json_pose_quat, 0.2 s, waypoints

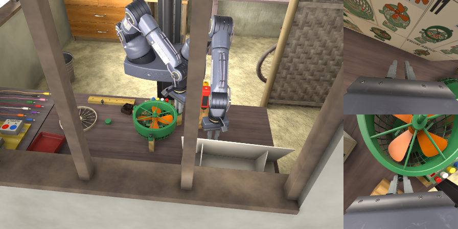R 419 109 104, 0 0 -100, -66 -75 0, 13. L 582 279 91, 0 0 -100, 26 -97 0, 20. Base. Camera 1511 174 1085, -73 -7 -68, -10 99 1
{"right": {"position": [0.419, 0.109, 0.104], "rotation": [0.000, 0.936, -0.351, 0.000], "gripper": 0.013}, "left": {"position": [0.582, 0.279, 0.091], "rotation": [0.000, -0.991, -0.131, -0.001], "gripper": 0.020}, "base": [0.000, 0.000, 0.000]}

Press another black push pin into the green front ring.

{"right": {"position": [0.419, 0.109, 0.103], "gripper": 0.024}, "left": {"position": [0.583, 0.279, 0.092], "rotation": [0.001, -0.991, -0.131, -0.001]}}
